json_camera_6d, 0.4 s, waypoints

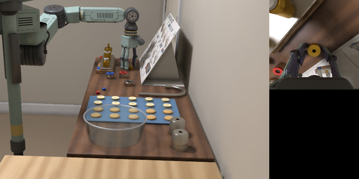R -26 -126 1980, -5 94 33, 67 -21 71, 56. Base. Camera 558, 5 -94 -33
{"arm": {"position": [-0.026, -0.126, 1.980], "rotation": [-0.739, -0.254, 0.624, 0.672, -0.213, 0.709], "gripper": 0.056}, "base": [0.000, 0.000, 0.000]}

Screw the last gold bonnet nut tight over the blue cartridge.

{"arm": {"position": [-0.026, -0.122, 1.981], "rotation": [-0.740, -0.254, 0.623, 0.671, -0.214, 0.710], "gripper": 0.029}, "base": [0.000, 0.000, 0.000]}
